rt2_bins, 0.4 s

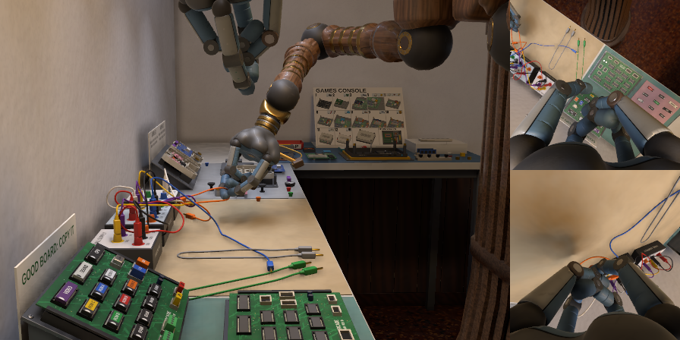R 552 -193 70, 47 34 -82, 66 48 58, 0, tips 0 21 146, -3 2 163, 0 -24 107, -13 5 177. L 540 367 363, -23 -30 -93, -96 25 15, 0, tips 0 -20 150, 20 0 179, 0 25 107, -20 0 179. Base. Camera 581 1174 383, -6 -98 -18, -100 6 0

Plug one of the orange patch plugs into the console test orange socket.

0 129 129 126 124 134 109 255 128 128 129 128 128 128 128 128 128 128 128 128 128 128 128 128 128 128 255 128 128 127 128 128 128 128 128 128 128 128 128 128 128 128
